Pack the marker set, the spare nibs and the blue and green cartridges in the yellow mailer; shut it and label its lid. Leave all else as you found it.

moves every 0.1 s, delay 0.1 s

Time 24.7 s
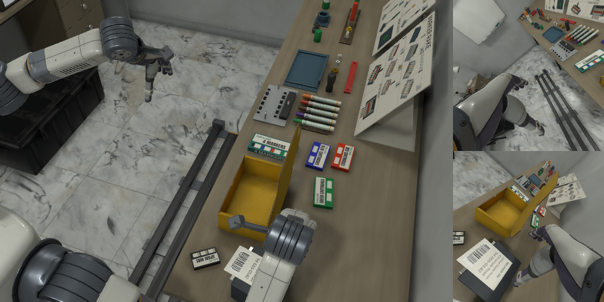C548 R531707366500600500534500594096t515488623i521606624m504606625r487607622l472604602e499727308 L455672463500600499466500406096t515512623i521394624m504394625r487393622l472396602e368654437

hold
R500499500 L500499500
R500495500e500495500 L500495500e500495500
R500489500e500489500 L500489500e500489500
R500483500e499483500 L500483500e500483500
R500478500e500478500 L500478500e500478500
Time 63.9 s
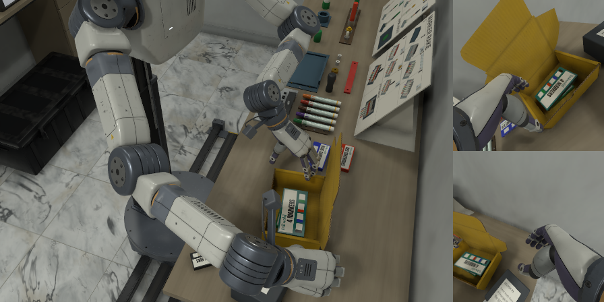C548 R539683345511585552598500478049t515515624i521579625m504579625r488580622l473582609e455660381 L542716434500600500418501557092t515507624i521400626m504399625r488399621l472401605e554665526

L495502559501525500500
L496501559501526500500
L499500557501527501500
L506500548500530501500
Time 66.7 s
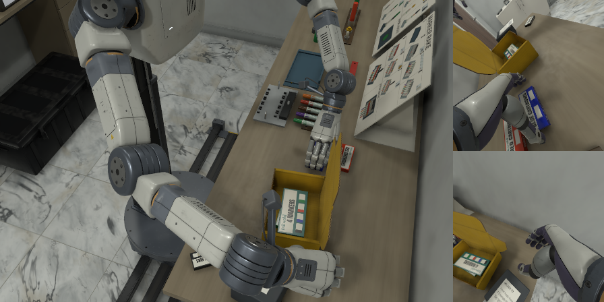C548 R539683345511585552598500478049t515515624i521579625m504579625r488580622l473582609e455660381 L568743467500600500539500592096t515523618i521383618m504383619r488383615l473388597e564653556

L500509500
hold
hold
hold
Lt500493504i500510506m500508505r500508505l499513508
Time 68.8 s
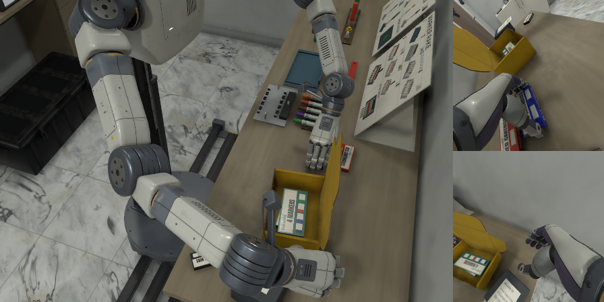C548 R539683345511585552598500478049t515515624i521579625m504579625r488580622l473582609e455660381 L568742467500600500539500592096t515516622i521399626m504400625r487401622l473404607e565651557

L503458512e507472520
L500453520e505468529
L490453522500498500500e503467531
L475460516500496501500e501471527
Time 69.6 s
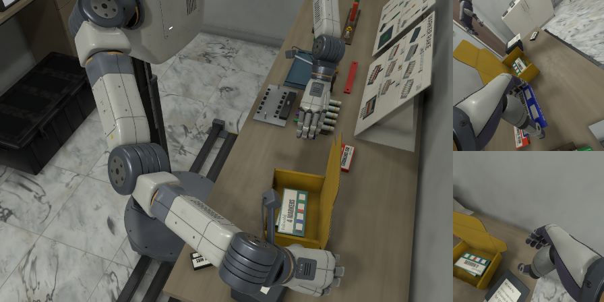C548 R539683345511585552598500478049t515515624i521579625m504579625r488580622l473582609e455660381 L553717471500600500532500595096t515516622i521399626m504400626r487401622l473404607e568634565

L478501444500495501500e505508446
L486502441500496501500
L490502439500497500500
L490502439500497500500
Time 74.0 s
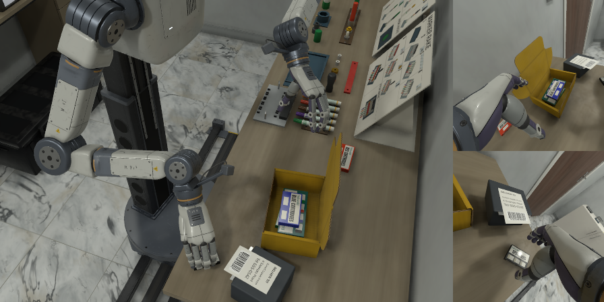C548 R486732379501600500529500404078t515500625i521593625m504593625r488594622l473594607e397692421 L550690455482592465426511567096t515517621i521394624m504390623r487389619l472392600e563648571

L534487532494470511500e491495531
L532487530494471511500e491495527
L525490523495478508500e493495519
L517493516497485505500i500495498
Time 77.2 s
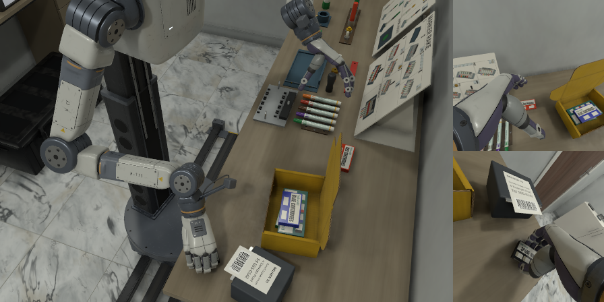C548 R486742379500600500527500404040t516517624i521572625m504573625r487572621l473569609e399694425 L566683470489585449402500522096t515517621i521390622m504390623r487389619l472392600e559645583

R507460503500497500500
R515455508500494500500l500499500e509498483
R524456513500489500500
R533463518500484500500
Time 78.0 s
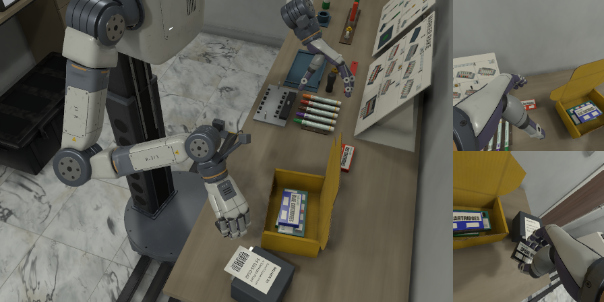C548 R508717391500600500563500423040t515517625i521572626m504572625r487572621l473568609e412693412 L566683470489585449402500522096t515517621i521390622m504390623r487389619l472392600e559645583

R546500526501467500500
R547502526501468500500
R548502526501468499500
R548503526500472499500
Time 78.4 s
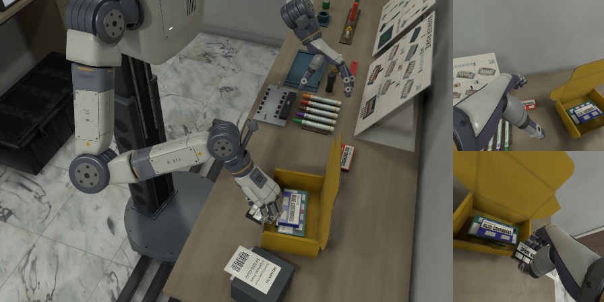C548 R524718399499600500588501452040t515517625i521572626m504572625r487572621l473568609e421692407 L566683470489585449402500522096t515517621i521390622m504390623r487389619l472392600e559645583

R546506526500479499500
R542508524501486499500
R531507518501493499500
R519505511
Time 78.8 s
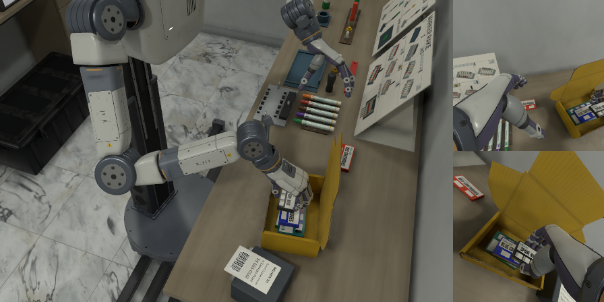C548 R542720409500600500597500477040t515517625i521572626m504572625r487572621l473568609e439691407 L566683470489585449402500522096t515517621i521390622m504390623r487389619l472392600e559645583

hold
R502501501500500500500
hold
hold
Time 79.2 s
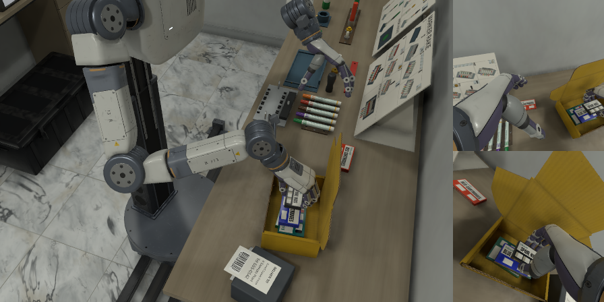C548 R544721411500600500597500478040t515517625i521572626m504572625r487572621l473568609e441691408 L566683470489585449402500522096t515517621i521390622m504390623r487389619l472392600e559645583

R500509500
R500517500
R500524500
R500524500
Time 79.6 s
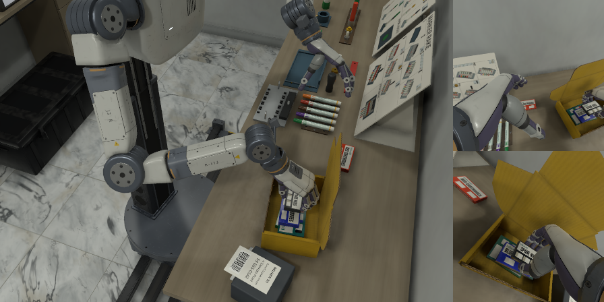C548 R545726411500600500597500478040t515517625i521572626m504572625r487572621l473568609e440692409 L566683470489585449402500522096t515517621i521390622m504390623r487389619l472392600e559645583

R500521500
R500514500
R500508500
hold
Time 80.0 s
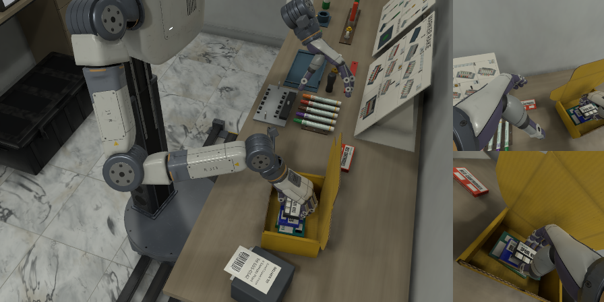C548 R545732411500600500597500478040t515517625i521572626m504572625r487572621l473568609e439693410 L566683470489585449402500522096t515517621i521390622m504390623r487389619l472392600e559645583

hold
R500500500500499500500
hold
R500500500
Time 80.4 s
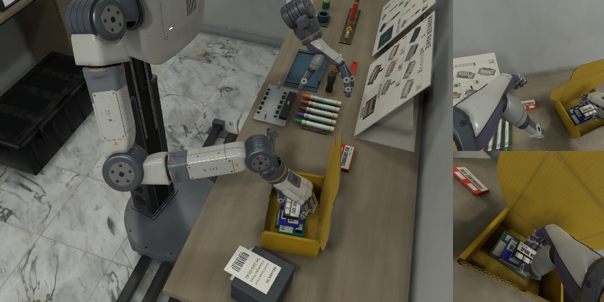C548 R545732411500600500598500479040t515517625i521572626m504572625r487572621l473568609e439693410 L566683470489585449402500522096t515517621i521390622m504390623r487389619l472392600e559645583

Rt499507499i500496499m500498500r500499500 L501502495t500486503i500512503m500512502r500512502l501512507
R500498500t501500500i500499500m500499500r500499500 L503506487
R500498500t500498500i500502500m500502500r500502500l500502500 L507511475500499501500m500511502
Rt500496500i500504500m500504500r500505500l500505500 L510515464t500497501i500509501m500513500r500513500l500510504
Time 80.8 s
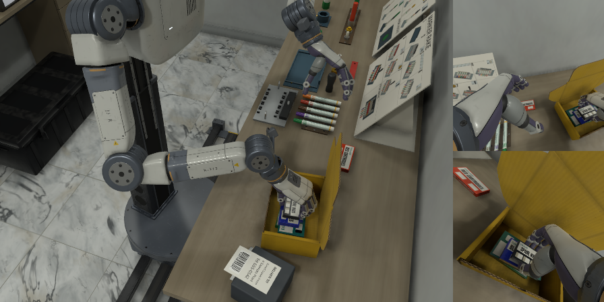C548 R545732411500600500598500479042t516515625i521572626m504573626r487572622l473568609e439693410 L567685466489585448402500521088t515504624i521401625m504401625r487400621l472403606e560648578

R500493500t500494500i500510500m500509500r500508500l500514500 L511517459i500514501m500512500r500513500l500511503e508514459
R500482500t500496500m500507500l500513500 L511518458500499500500i500514500m500511499r500512500e506513459
R499467496t499500500i500505500r500504500 L509515465t500511497i500512500m500511500r500511500l500507501e504510465
R496455491502500500500t500502500m500501500 L506510475t500497500i500499500m500501500r500504500l500502500
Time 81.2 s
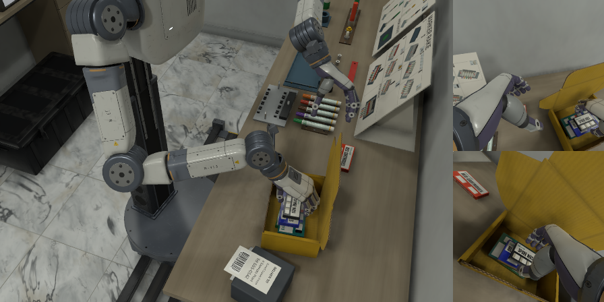C548 R544728411500600500598500479055t515510625i521581626m504580626r487580622l473581609e439693410 L571691452489585449402499520075t515504625i521415625m504413625r487413621l473414609e562652567

R492452480504500499500i500499500 L503505487500499500500t500489501i500499500m500501500r500503500l500502500
R487458466506500499500 L502502494t499494501i500503500m500503500r500503500l500503500
R483466455508500499500t500501500 Lt499492500i500505500
R481469450508500499500 L500500500t500490499i500505500
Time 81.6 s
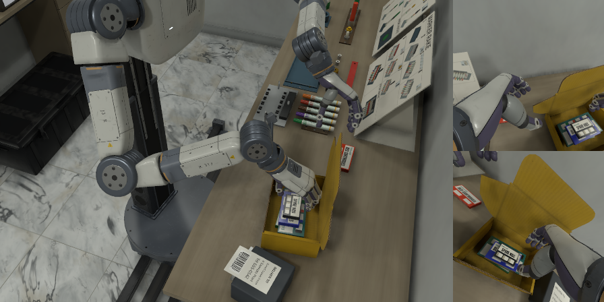C548 R540709399501600507598500479053t515513625i521581626m504581626r487581621l473582609e437686399 L572693447489585448402499519066t515500625i521419625m504419625r487419621l472418609e563654559

R481470450508500498500 Lt500489500m500502500
R481470450508500498500 Li500501500
R483470450510500498500 Lt500497500i500503500m500502500
R488471449511500498500 Lt500496500i501500500m500501500
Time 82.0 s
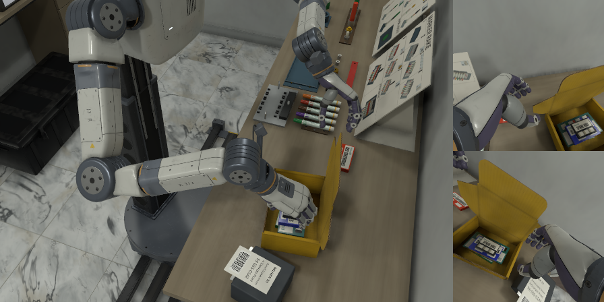C548 R533697380504598519598500479053t515513625i521581626m504581626r487581621l473582609e432678390 L572693447489585448402499519054t515489625i521421625m504421625r487420621l472418609e563654560

R504477453514500498500 Lt500496500i500502500m500501500
R525487462517500497500 Li500499500m500499500
R544498475518500496500
R552506487516500497500
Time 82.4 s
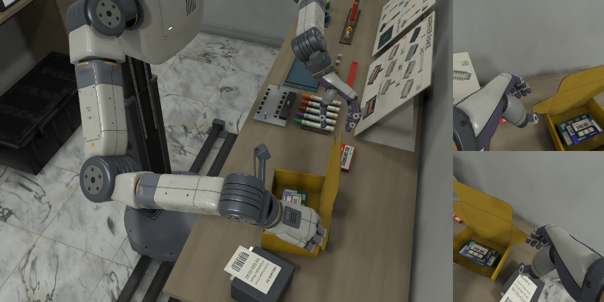C548 R540691365508592539598501479053t515513625i521581626m504581626r487581621l473582609e443672386 L572693447489585448402499519050t515486625i521421625m504421625r487420621l472418609e563654560

R547509495513500498500
R534508498509500498500
R519505499505501499500
hold
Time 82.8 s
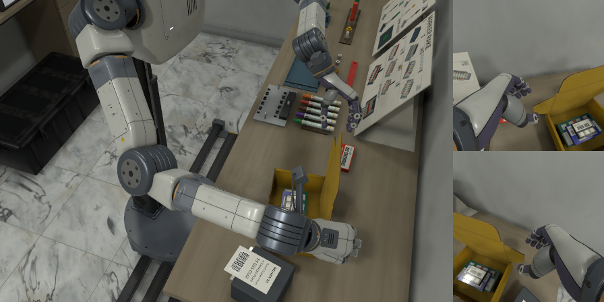C548 R554693364510585552598501479053t515513625i521581626m504581626r487581621l473582609e459667388 L573693447489585448402499519050t515486625i521421625m504421625r487420621l472418609e563654560

hold
R500501500
L500500500
R500502501t500505500i500495500m500494500r500495500l500496500 L500501499t500495500i500505500m500505500r500505500l500505500
R501508505500499500500 L499508495
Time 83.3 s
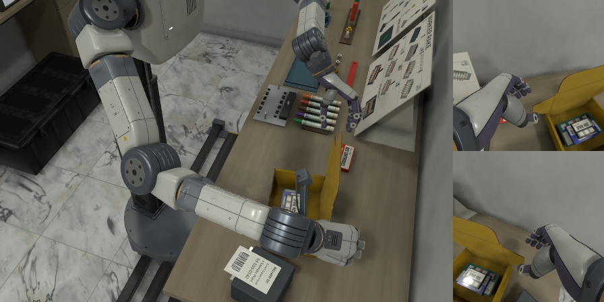C548 R555693364510585552598501479052t515513625i521581626m504581626r487580621l473582609e460668388 L572693447489585448402499519050t515486625i521421625m504421625r487420621l472418609e563654559

R502515509t500505500i500494500r500495500l500496500 L498516490500501500500i500505500m500505500r500505500l500505500
R502521512500499500500t500505500i500493500m500494500r500495500l500496500 L497521487t500496500i500505500m500505500r500505500l500505500
R502522512i500493500m500494500r500495500l500496500 L497521487t500496500i500505500m500505500r500505500l500505500
R502518511t500504500i500493500m500494500r500495500l500496500 L498517489t500496500i500505500m500505500r500505500l500505500
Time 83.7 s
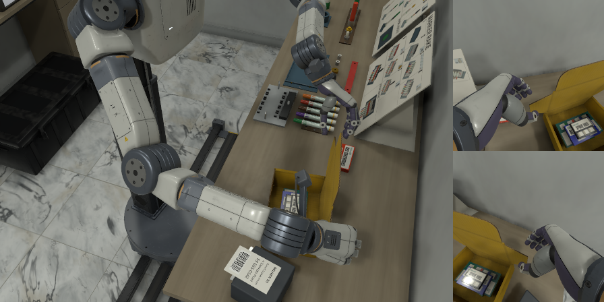C548 R555699368509585552598502480038t515519625i521573626m504573626r487574622l473577609e459671390 L572699443488585449402499520038t515480625i521428625m504427625r487427621l472425609e561658555

R502513509t500505500i500493500m500494500r500495500l500496500 L498513492t500495500i500505500m500505500r500505500l500505500
R501507505t500505500i500493500m500494500r500495500l500495500 L499508495t499495500i500505500m500505500r500505500l500505500
Rt500505500i500493500m500494500r500495500l500495500 Lt499495500i500505500m500505500r500505500l500505500
Rt500505500i500493500m500494500r500495500l500495500 Lt500495500i500505500m500505500r500505500l500505500
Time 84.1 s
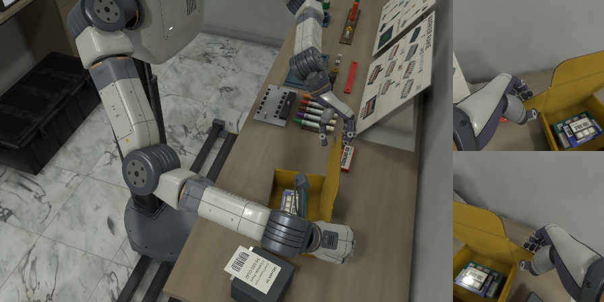C548 R556704371509585552598501480025t515525625i521564626m504565626r487568622l472571609e459673392 L571704440488585449402499520026t515475625i521434626m504434625r487433621l472431609e560660553

Rt500506500i500493500m500494500r500495500l500495500 Lt500495500i500505500m500505500r500505500l500505500
Rt499506500i500492500m500494500r500495500l500495500 Lt500495500i500506500m500505500r500505500l500505500
Rt499505499i500492499m500494499r500495500l500495500 Lt500495500i500506500m500505500r500505500l500505500
Rt500506500i500493499m500494500r500495500l500495500 Lt500495500i500506500m500505500r500505500l500505500
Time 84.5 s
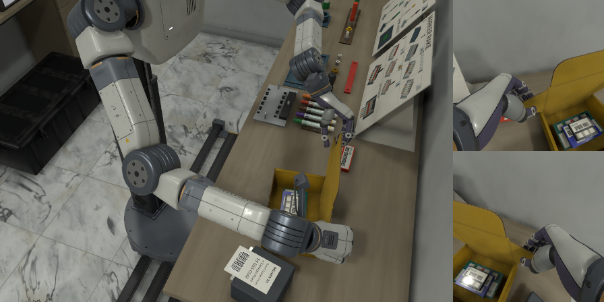C548 R556704371509585552598501480011t515531625i521556626m504558626r487562622l472565609e459673392 L571704440488585449402499520014t515469625i521440626m504440625r487439621l472438609e560660553

Rt500505500m500494500r500495500l500495500 Lt500495500i500506500m500505500r500505500l501506500
Rt500504500m500495500r500495500l500494500 Lt500495500i500506500m500505500r500505500l501506500
Rt500505500r500495500l500494500 Lt500494500i500505500m500505500r500505500l500506500
Rt500505498i499496498m500499499r500491500l500489500 Lt500494500m500505500r500505500
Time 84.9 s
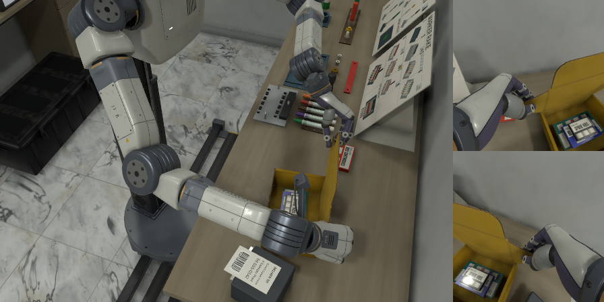C548 R556704371509585552598501480001t515535625i521551626m504552626r487556622l472559609e459673392 L571704440488585448402499520002t515464625i521447626m504446625r487445622l473444609e560660553

Rt501510496i499493497m500498498 L499500500t500496498i500504498m500500499r500507500l500505500
R497500501500504500500t502514494i499491496m501497497 L497500500500496500500t501491496i500506497m500501498
R494500502500509500500m501497498r501497499 L494500500500491500500t501485494i499508497m500502498r501502499e498504493
R490500503500515500500r501497499 L490499500500486500500t501484494i499508497r501503499
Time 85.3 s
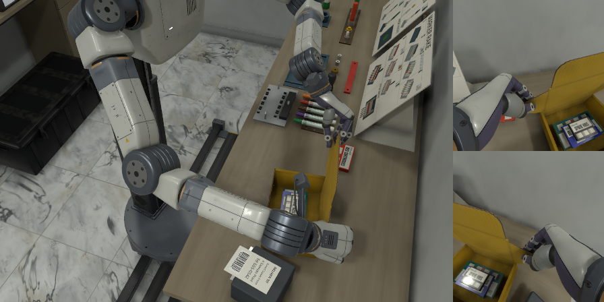C548 R556704371511585552597501477000t515537624i521550625m504551624r487549622l472549609e456675392 L571704440490585448401499517000t515463625i521449625m504447624r487450622l472450609e560661552

R488499505500519500500i499492497 L487499500500482500500l500501500
R487499508500521500500 L485500498500479500500m500503499r501503499
R488499509500521500500r501496498 L485499496500479500500r501504498
R490500511500521500500 L486499494500479500500e489513468
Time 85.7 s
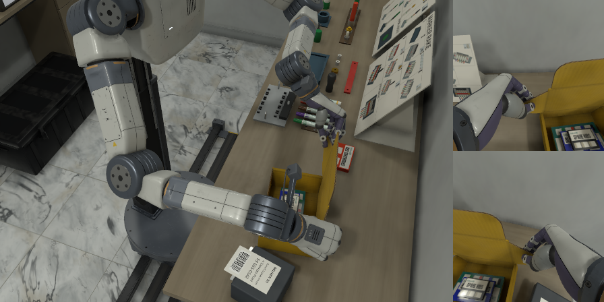C548 R552704372522585547590501456000t515537624i521550625m505551624r487550623l472549609e447680394 L567704441501585448400499496000t515462624i521449626m504448625r487449623l472451609e558665546

R492500513501521500500 L486499492499479500500t502486495e488511465
R493500516501521500500 L487499490499479500500
R494501517501521500500 L487499489500479500500i499510496r500502499
R496501517500521500500m500499500r500499499 L488499488500479500500
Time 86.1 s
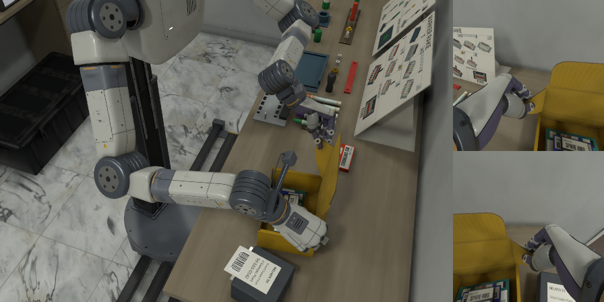C548 R548703375536585538571501430000t515538623i521552626m505550624r488547621l472549609e438688402 L563704439518585451406499465000t515461624i521446626m504449624r488452621l472451609e551671531

R498501517500521500500 L489500487500480500500
R499501518500518500500 L491500485500483500500
R500501519500514500500 L491501484500487500500
R496504519500508498500t500511497m500498499 L487504486499493497500t499489496r500501500e488501478
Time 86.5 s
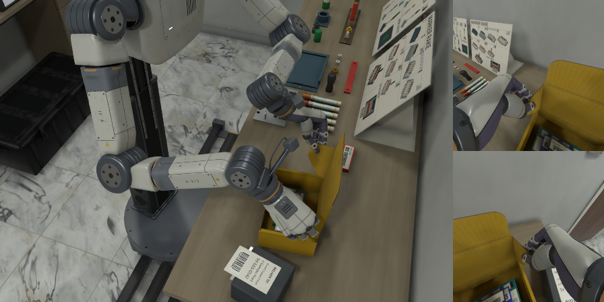C548 R547703380545585526550500414000t517538624i522554626m505550624r488546620l472549609e438694411 L559703435530585457418500442000t517461624i520444627m504450624r487452621l472451609e544674518

R491508518500503495500 L482509491498498494500
R485513515499500492500 L478513496498501492500
R482517512499499491500t496511496i499486495 L477516499498502491500t495490496
R482520510499498490500 L478519500497503491500e484515502
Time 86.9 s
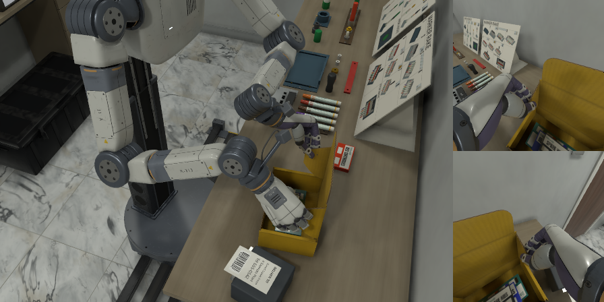C548 R542705385553582521544495410001t519536624i521556627m505548623r488546620l472549609e429698418 L553705433540581457422506438000t519461624i520442627m504450624r487453621l472451609e540676515

R484523509499498490500 L479522500497503491500e479520504
R485525509498498490500 L481524499498502491500e476522505
R487528509498498491500 L483526499498502491500e474523505
R489529508499498491500 L486527499498502491500e474521506
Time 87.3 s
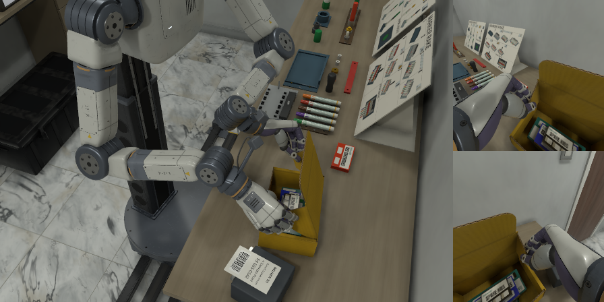C548 R535711386565573518543485411001t518536625i522556627m505548623r488546620l472549609e415699426 L546712435551573455423515438001t518462624i520441627m504450624r487453621l472451609e531684516

R491530507499498491500 L489528498498502491500t494489496e474519506
R493527506499498492500t495512496 L491525498498502492500e478515505
R495523506499498494500 L492520498499502494500e483511504
R498516505 L495513498e490506502
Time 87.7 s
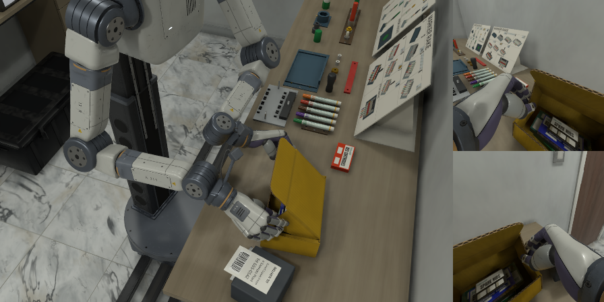C548 R531719387574565517540477411002t517535625i522557627m505548623r488546620l472549609e408699432 L542720435560565453426523437002t517463624i520441627m504450624r487453621l472451609e523690518

L498506496500503499500
hold
hold
L499502497t496491497i500513496
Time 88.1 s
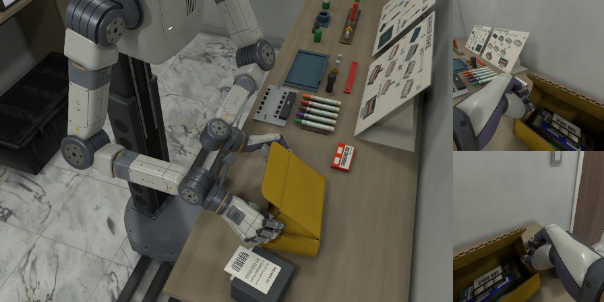C548 R530721388576563517540476412002t517535625i522557627m505548623r488546620l472549609e408699433 L541722435561563452426524437002t517463624i520441628m504450624r487453621l472451609e522690518

L498501498t499497499i500504499
Lt500501500i500499500m500499500r500499500l500499500
R502505504500498501500 Lt500503500i500497500m500496500r500496500l500496500
R502504504 Lt499505500i500495500m500494500r500494500l499495500
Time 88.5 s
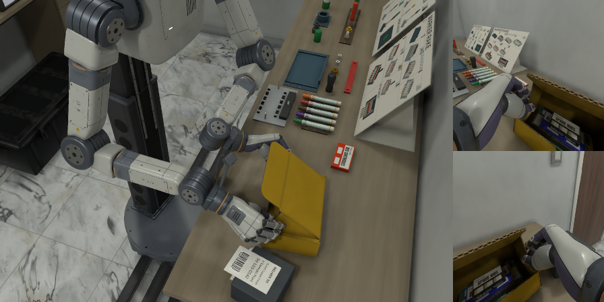C548 R530722388576563517540476412002t516535625i522557627m505548623r488546620l472549609e408699433 L541722435561563452425524438006t518464625i520437628m504449624r487452621l472450609e522690518

L499499499500501501500t498517499i500487497m500482501r500482501l500477500
L493494501t498528499i500479496m500471501r500471501l500470500e494504502
L486488503t499522499i501475494m500475501r500469501l501471500e489507505
L482484510t499513500i502480495m500484501r500479500l501485499e488509510
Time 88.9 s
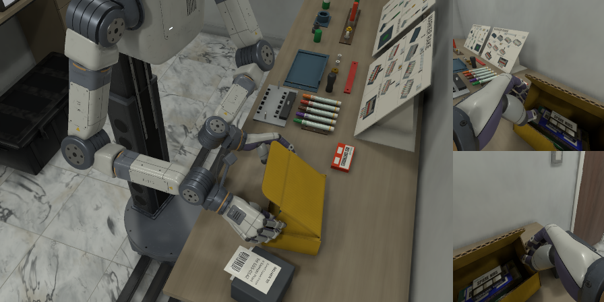C548 R531722388576563517540476412002t517535625i523556627m505548623r488546620l472549609e408699433 L538720436560564451425523438053t516487624i520417624m504423625r487425622l472421610e520692519

L484482519i501495500m500493500l501493499e488511518
L496481534i501504502l500497499e490515536
L509481543500502502500i500508503m500498500l500497500e498514550
L526480538499508510500e516504554
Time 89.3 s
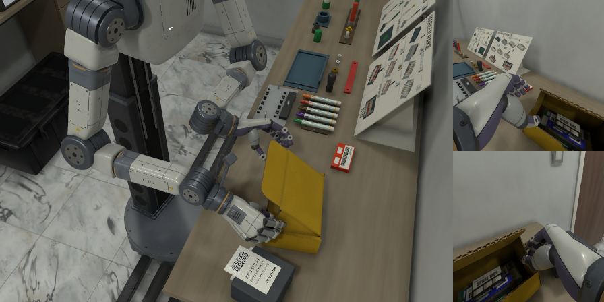C548 R531722388576563517541476412002t517535625i523556627m505548623r488546620l472549609e408699433 L536712447558565451424523439062t515491624i521413624m504416625r487415622l472414609e516697531

L537479524497515518500e532493551
L543479509496519523500e539484544
L543481499496521525500e538480536
L542482492496522526500e536477527
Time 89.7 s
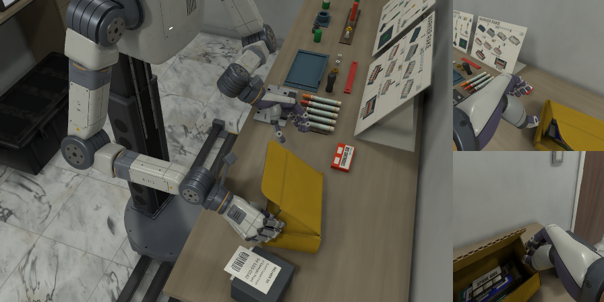C548 R531722389576563517541476412002t516535625i523556627m505548623r488546620l472549609e408699433 L549705452526574438409497458061t515491624i521415625m504416625r487415622l472413609e530692549

L540484486496522526500e534477518
L536490474496522525500e530478501
L530497460496521525500e526480482
L524503449496519524500
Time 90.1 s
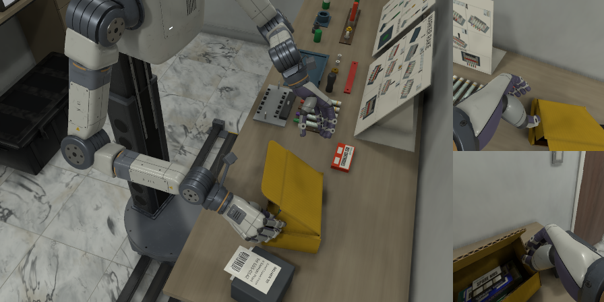C548 R531722389576563517541476412002t516535625i523556627m505548623r488546620l472549609e408699433 L562700443481572433408464487061t515491624i521416625m504416625r487415622l472413609e541684550

L519507443496518522500
L515512441497516520500
L511517441498514517500
L505524443498511513500
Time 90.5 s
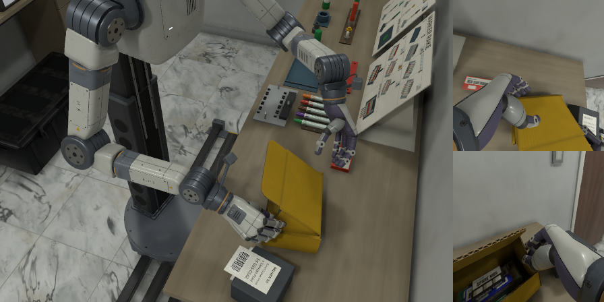C548 R531722389576563517541476412002t516535625i523556627m505548623r488546620l472549609e408699433 L567703421448559437421440509061t515491624i521416625m504416625r487415622l472413609e546677531

L500531447499508509500
L495536455500505506500
L491538464501503504500e489486459
L489536479e493491477
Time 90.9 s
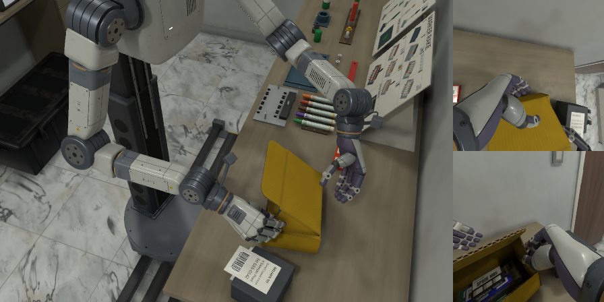C548 R531722388576563517541476412002t516535625i523555627m505548623r488546620l472549609e408699433 L565714403437551441429432517061t515491624i521416625m504416625r487415622l472413609e542672511

L488530493501500500500
L488521501
L488512503
L492505502
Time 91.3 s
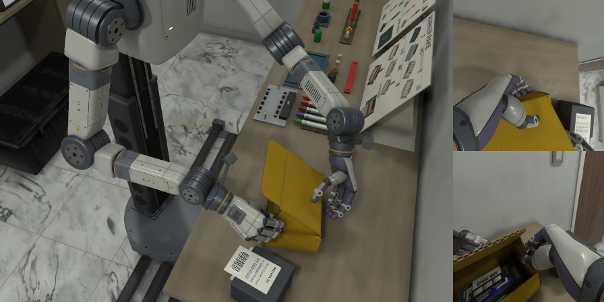C548 R531722388576563517541476412002t516535625i523555627m505548623r488546620l472549609e408699433 L561723402437551442429432517061t515491624i521416625m504416625r487415622l472413609e540673510

hold
hold
hold
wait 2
R500503500t498506498i499492497 L500501506500498500500
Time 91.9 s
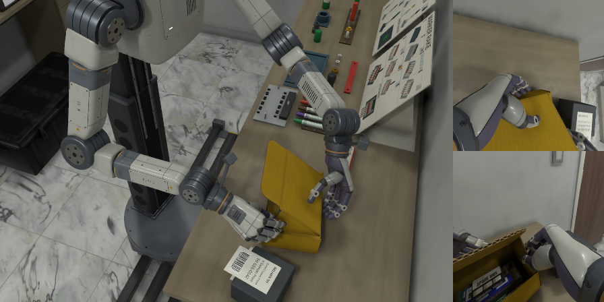C548 R531722388576563517541476412002t516535625i523555627m505548623r488546620l472549609e408699433 L560723402437552442429432516061t515491624i521416625m504416625r487415622l472413609e540674511

R499503500t500499500i500499500 L500501511500496500500
R499502500t500498500i500502500m500502500r500502500l500502500 L500501511
Rt499496500i500505500m500505500r500505500l500505500
R499501500t499491499i500512499m500512500r500517501l499511500
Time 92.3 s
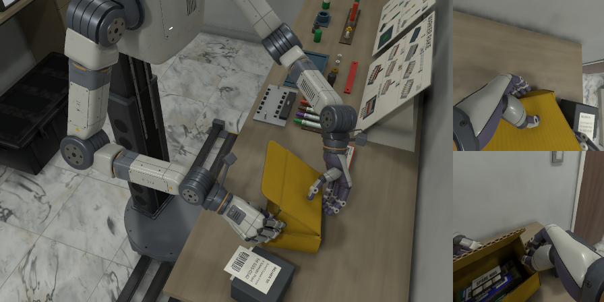C548 R530722388575564518541476412006t517532625i522556627m505550623r488548620l472550609e407699432 L560723405439552439428432514061t515491624i521416625m504416625r487415622l472413609e540676515

R498500500t498489499i500515498m500513501r500516501l500518500
R492494502t499495500i499511498m500513502r500511500
R484488503t499501500i499503498r500507500
R474482505496499499500 Lt500499500
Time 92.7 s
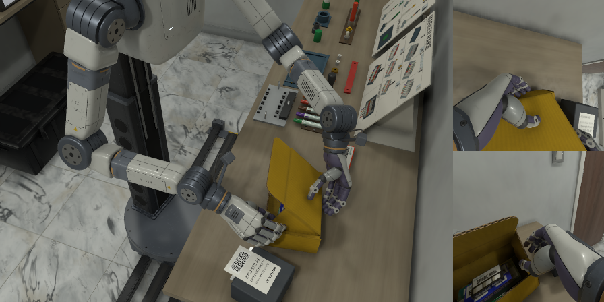C548 R528721389575564518542476412028t516524624i522570626m505564625r488563621l472567609e406699432 L560723405439552440428432514061t515491624i521416625m504416625r487415622l472413609e540676515

R467478506491497498500i499497500
R460475508481494497500
R457473511473491496500
R466471520468489494500
